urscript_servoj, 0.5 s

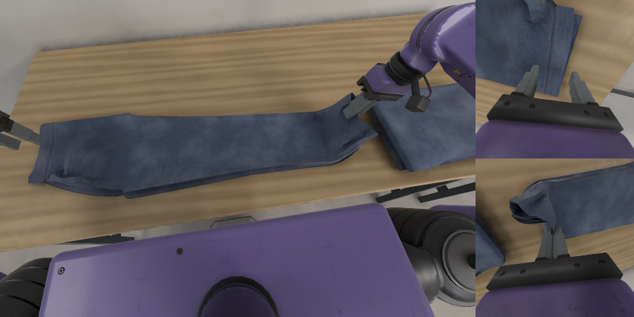R joints 103 95 89 123 -34 -113 68, 378 -350 932, 0 27 -96, 0 96 27, 5. L joints 123 83 54 83 -43 -107 32, 461 540 871, 0 -15 -99, 0 99 -15, 61. Torso joints 654. Base. Head -9 66. Camera 109 -9 1347, 40 -6 -91, -15 -99 0
servoj([1.7953, 1.6529, 1.5509, 2.1447, -0.5879, -1.9800, 1.1828]) # right
rq_move(242) # right
servoj([2.1544, 1.4565, 0.9468, 1.4437, -0.7545, -1.8672, 0.5514]) # left
rq_move(91) # left
set_torso([0.654])
set_base([0.000, 0.000, 0.0000])
set_head([-0.1500, 1.1501])

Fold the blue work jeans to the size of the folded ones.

servoj([1.8417, 1.5502, 1.6016, 2.1897, -0.5285, -2.0751, 1.3964]) # right
rq_move(255) # right
set_base([0.000, 0.000, -0.0001])
